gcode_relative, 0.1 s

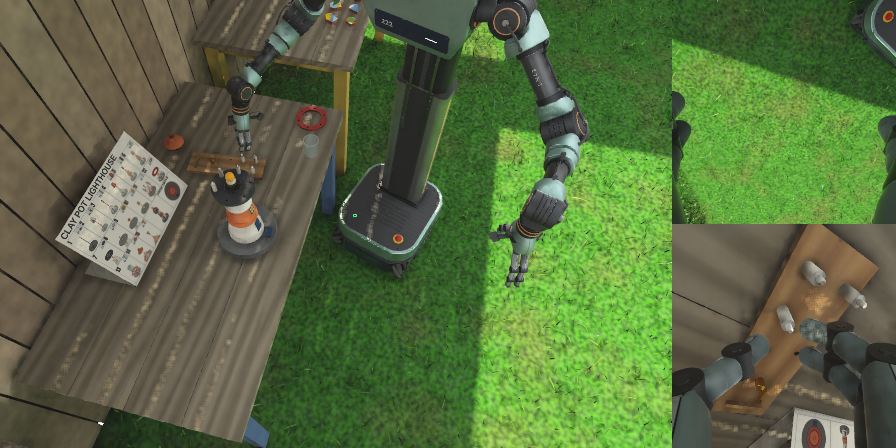R 410 -479 88, 26 4 -96, 52 83 18, 22, tips 0 -20 145, 12 19 146, -12 19 147. L 466 510 339, 1 -1 -100, -83 -56 0, 126, tips 0 79 143, 12 -78 144, -12 -78 144. Base. Camera 1168 414 1444, -42 -26 -87, -54 84 0

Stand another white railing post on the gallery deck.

G4 P0
